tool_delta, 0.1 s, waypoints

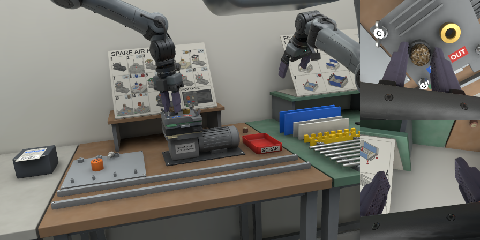R 429 133 1179, -2 79 61, -91 23 -34, 94. L -46 220 1048, 7 99 11, 82 0 -58, 34. Base. Camera 1268, -2 24 97, 100 9 0

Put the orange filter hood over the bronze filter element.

R500500500499501500500 L500498494499500500523 B500500500
